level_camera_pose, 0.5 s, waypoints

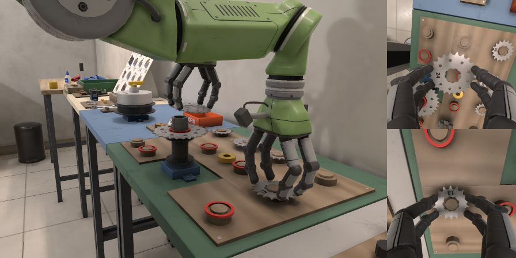R 147 216 468, 0 100 0, -47 0 88, 51, tips 19 -33 146, 18 34 146, -18 33 146, -18 -34 147. L -5 118 713, -13 99 7, 79 6 60, 73, tips 19 46 147, 18 -43 147, -18 -44 146, -18 48 147. Base. Camera 245, 0 25 97, 100 -1 0
R537554367500600500453500588051t500500500i500500500m500500500r500500500 L499529428487599507579506560073t500500500i500500500m500500500r500500500 B500500500

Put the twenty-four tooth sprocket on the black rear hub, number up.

R537554367500600500452500588037t500512497i500482496m500483496r500518496 L494523401496600502585502552058t500495500i500516498m500515498r500481499
